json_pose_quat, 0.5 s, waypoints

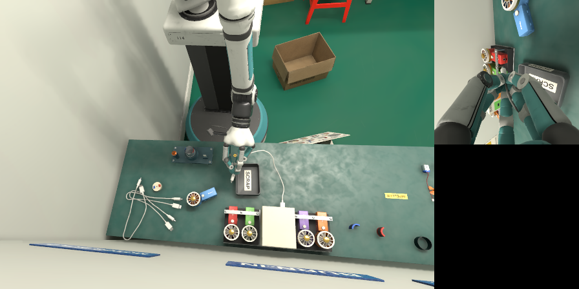R 561 187 923, 80 -3 -60, -36 78 -51, 0, tips 0 -11 147, 8 -4 148, 5 3 150, -4 4 150, -8 -3 147. Base. Camera 775 255 1681, -36 -18 -92, -16 98 -13
{"arm": {"position": [0.561, 0.187, 0.923], "rotation": [0.418, -0.290, 0.846, -0.161], "gripper": 0.000, "thumb": [0.000, -0.011, 0.147], "index": [0.008, -0.004, 0.148], "middle": [0.005, 0.003, 0.150], "ring": [-0.004, 0.004, 0.150], "little": [-0.008, -0.003, 0.147]}, "base": [0.000, 0.000, 0.000]}

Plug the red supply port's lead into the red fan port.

{"arm": {"position": [0.600, 0.189, 0.883], "rotation": [0.412, -0.480, 0.738, -0.234], "gripper": 0.004, "thumb": [0.000, 0.000, 0.141], "index": [-0.006, 0.002, 0.139], "middle": [-0.007, -0.010, 0.140], "ring": [0.007, -0.009, 0.140], "little": [0.005, 0.002, 0.138]}}
